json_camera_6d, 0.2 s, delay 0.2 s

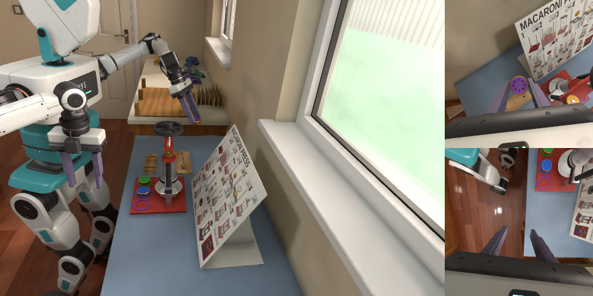R -391 99 809, -9 87 49, 100 6 8, 64. L -120 -130 1232, 37 87 34, -29 45 -84, 50. Base. Camera 786, 9 -87 -49
{"right": {"position": [-0.391, 0.099, 0.809], "rotation": [-0.039, -0.492, 0.870, 0.995, 0.059, 0.078], "gripper": 0.064}, "left": {"position": [-0.120, -0.130, 1.232], "rotation": [0.883, -0.213, -0.418, -0.290, 0.451, -0.844], "gripper": 0.050}, "base": [0.000, 0.000, 0.000]}

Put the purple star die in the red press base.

{"right": {"position": [-0.391, 0.099, 0.809], "rotation": [-0.039, -0.493, 0.869, 0.995, 0.058, 0.078], "gripper": 0.064}, "left": {"position": [-0.160, -0.148, 1.129], "rotation": [0.851, -0.167, -0.499, -0.396, 0.419, -0.817], "gripper": 0.040}, "base": [0.000, 0.000, 0.000]}
